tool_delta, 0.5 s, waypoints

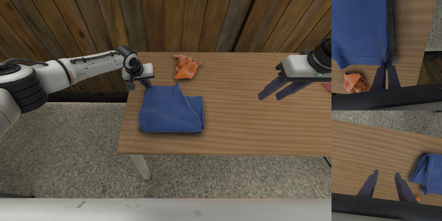R 354 361 318, 0 97 24, -100 0 0, 49. L -90 529 537, 18 90 39, -98 19 1, 7. Base. Head 0 55. Camera 1351, 0 81 58, 100 0 0

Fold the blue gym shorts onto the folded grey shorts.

R500500500 L495504509500500500498 B500500500
